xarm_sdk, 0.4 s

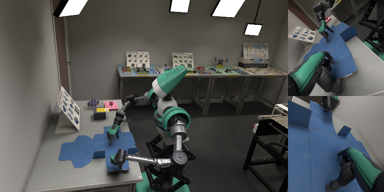R 454 -10 861, 1 0 -100, 65 76 1, 74, tips 13 -13 121, 15 107 123, 6 44 75, -10 40 66, -21 39 60. L 452 309 888, 0 -7 -100, -7 100 -6, 33, tips 16 -13 108, 16 -79 107, 6 -44 74, -10 -40 66, -21 -39 60. Base. Camera 600 1334 1845, -24 -89 -40, -97 23 7
right.set_servo_cartesian([453.8, -9.6, 861.2, 179.5, 0.5, 139.2])
right.set_gripper_position(653)
right.move_thumb(13.0, -13.4, 121.4)
right.move_index(14.8, 106.8, 123.1)
right.move_middle(6.0, 43.8, 74.6)
right.move_ring(-9.9, 40.2, 66.3)
right.move_little(-21.3, 38.7, 59.9)
left.set_servo_cartesian([452.3, 309.2, 888.1, -176.3, -0.2, -175.9])
left.set_gripper_position(294)
left.move_thumb(15.9, -13.1, 108.1)
left.move_index(15.9, -78.8, 107.3)
left.move_middle(6.1, -43.8, 74.3)
left.move_ring(-9.8, -40.2, 66.2)
left.move_little(-21.2, -39.2, 59.6)
base.move(0.0, 0.0, 0.0)

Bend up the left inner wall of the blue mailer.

right.set_servo_cartesian([453.0, -11.1, 849.7, 179.7, 0.1, 139.1])
right.set_gripper_position(622)
right.move_thumb(18.6, -8.5, 123.5)
right.move_index(16.2, 111.1, 120.7)
right.move_middle(6.0, 43.8, 74.5)
right.move_ring(-10.0, 40.6, 66.5)
right.move_little(-21.5, 38.8, 60.0)
left.set_servo_cartesian([452.4, 265.8, 919.4, -175.9, -0.6, -176.1])
left.set_gripper_position(235)
left.move_thumb(16.1, -18.5, 105.1)
left.move_index(15.6, -78.8, 107.6)
left.move_middle(6.1, -43.7, 73.5)
left.move_ring(-9.8, -40.2, 66.5)
left.move_little(-20.5, -38.7, 59.7)
